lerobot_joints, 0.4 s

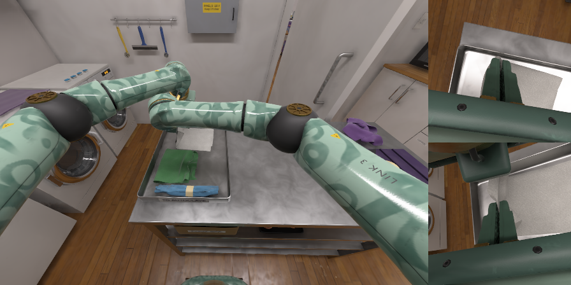R joints 96 -12 -95 64 68 -82 114, 621 147 131, 72 12 -69, 1 -99 -16, 3. L joints 99 14 -93 57 89 -85 -110, 720 141 130, 50 13 -86, 0 -99 -15, 3. Torso joints 299. Base. Head 0 45. Camera 163 0 477, 71 0 -71, 0 -100 0
{"right_j1.pos": 96.2, "right_j2.pos": -12.0, "right_j3.pos": -95.3, "right_j4.pos": 63.9, "right_j5.pos": 68.0, "right_j6.pos": -82.3, "right_j7.pos": 113.9, "right_grip.pos": 2, "left_j1.pos": 99.2, "left_j2.pos": 14.1, "left_j3.pos": -92.9, "left_j4.pos": 57.3, "left_j5.pos": 89.3, "left_j6.pos": -85.4, "left_j7.pos": -109.6, "left_grip.pos": 3, "t1.pos": 299.0, "forward.pos": 0.0, "left.pos": 0.0, "turn_left.pos": 0.0, "pan.pos": 0.0, "tilt.pos": 45.0}

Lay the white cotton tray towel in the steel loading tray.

{"right_j1.pos": 95.7, "right_j2.pos": -5.7, "right_j3.pos": -96.5, "right_j4.pos": 71.9, "right_j5.pos": 67.1, "right_j6.pos": -83.4, "right_j7.pos": 116.0, "right_grip.pos": 0, "left_j1.pos": 97.8, "left_j2.pos": 9.5, "left_j3.pos": -93.0, "left_j4.pos": 54.2, "left_j5.pos": 87.4, "left_j6.pos": -84.0, "left_j7.pos": -107.7, "left_grip.pos": 0, "t1.pos": 299.2, "forward.pos": 0.0, "left.pos": 0.3, "turn_left.pos": 0.0, "pan.pos": -0.1, "tilt.pos": 45.0}
